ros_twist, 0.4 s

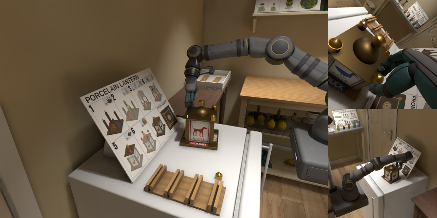R 574 58 133, 0 0 -100, -6 100 0, 28, tips 13 19 104, 18 60 105, 4 60 105. Base. Camera 343 825 459, 39 -83 -40, -91 -41 -3

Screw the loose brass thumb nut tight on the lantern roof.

twist: {linear: {x: -0.001, y: 0.000, z: 0.002}, angular: {x: 0.00, y: 0.00, z: -0.12}}
gripper: {position: 0.018}
thumb: {thumb_x: 0.000, thumb_y: 0.011, thumb_z: 0.000}
index: {index_x: 0.000, index_y: -0.019, index_z: 0.000}
middle: {middle_x: 0.000, middle_y: -0.012, middle_z: 0.000}
cmd_vel: {linear: {x: 0.000, y: 0.000}, angular: {z: 0.000}}
